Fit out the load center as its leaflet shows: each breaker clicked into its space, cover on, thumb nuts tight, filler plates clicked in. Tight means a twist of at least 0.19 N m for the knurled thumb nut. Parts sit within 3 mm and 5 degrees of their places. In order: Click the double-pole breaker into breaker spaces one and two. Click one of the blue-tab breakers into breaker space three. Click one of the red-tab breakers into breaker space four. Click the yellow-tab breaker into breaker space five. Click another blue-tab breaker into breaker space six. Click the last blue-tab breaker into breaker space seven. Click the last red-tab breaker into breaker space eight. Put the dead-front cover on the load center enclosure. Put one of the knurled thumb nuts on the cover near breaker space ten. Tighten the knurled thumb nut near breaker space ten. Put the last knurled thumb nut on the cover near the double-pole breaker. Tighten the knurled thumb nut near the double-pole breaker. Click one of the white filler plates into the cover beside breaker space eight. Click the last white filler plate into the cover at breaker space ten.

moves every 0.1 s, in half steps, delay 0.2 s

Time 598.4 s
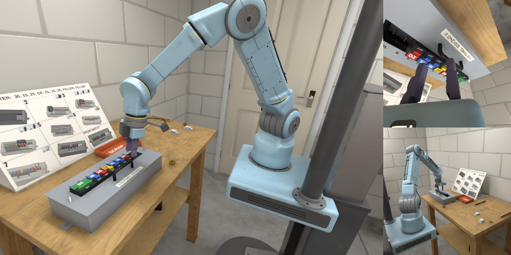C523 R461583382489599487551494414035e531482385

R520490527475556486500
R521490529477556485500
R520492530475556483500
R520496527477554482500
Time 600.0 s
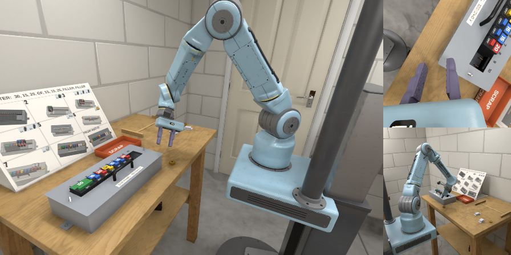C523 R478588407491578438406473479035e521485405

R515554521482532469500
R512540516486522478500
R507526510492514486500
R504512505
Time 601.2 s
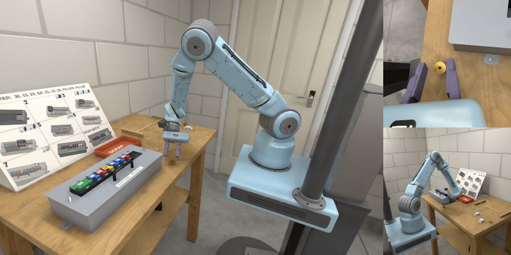C523 R483604413491570429401500513035e507498411

R504530502
R503522500
R503512500500500500466
hold
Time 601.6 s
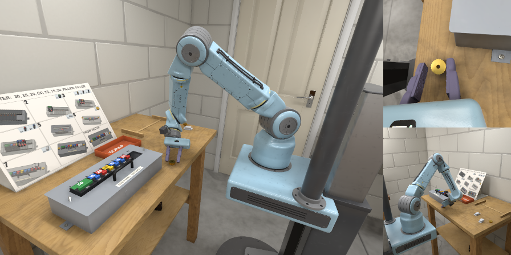C523 R484610413491570429401500513035e504503412

R504500499
hold
R502500499
hold
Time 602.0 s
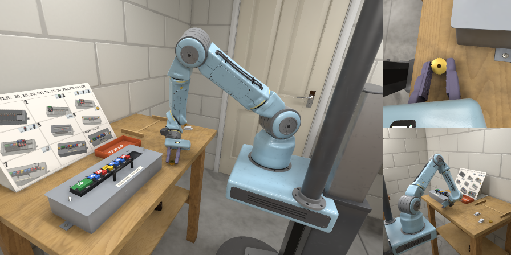C523 R485610413491570429401500513025e504503412

hold
R500492500
R500482500
R500466500
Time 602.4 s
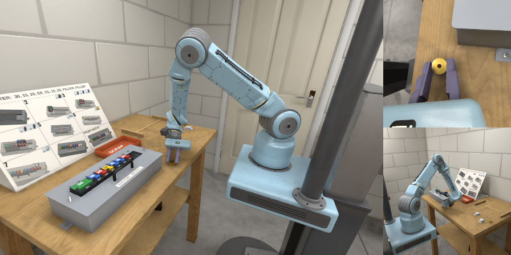C523 R485610413491570429401500512024e504503412

R500452500
R501438502e536454491
R498432501500502500500
R489434498500508500500
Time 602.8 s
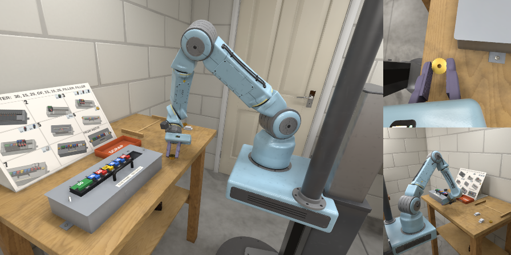C523 R485600413491570429401500513024e510495411

R474440499500516500500
R454450499500528500500
R436464497500540500500
R424482498500550500500
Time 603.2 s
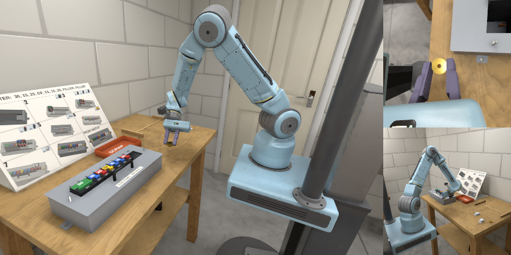C523 R480587413483570431403500525024e518487408

R421496501500552500500e492516449
R427506501500548500500
R438512500501540502500
R458512501501528502500
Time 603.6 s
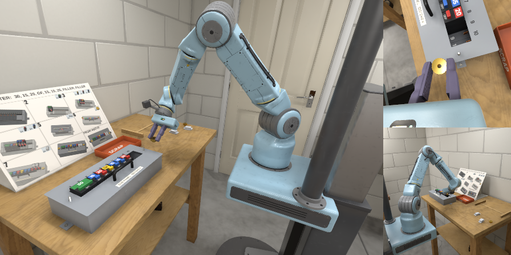C523 R464585413460570441418501557024e518489399

R478508501500516503500
R491504501
R497502500500502500500
hold
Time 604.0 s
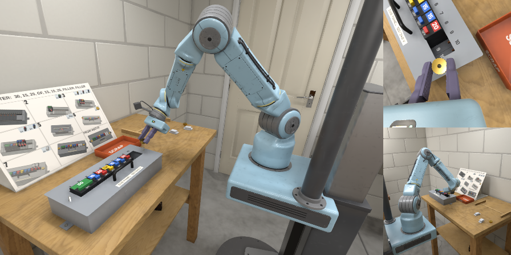C523 R458587413451569447427500568024e516492395

hold
hold
R501504502
R501508502
R501510502
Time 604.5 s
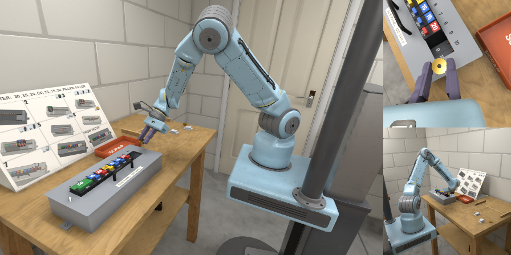C523 R457587413451570447427500568024e516492394

R500512500
R500512500
R500510500
R500510500
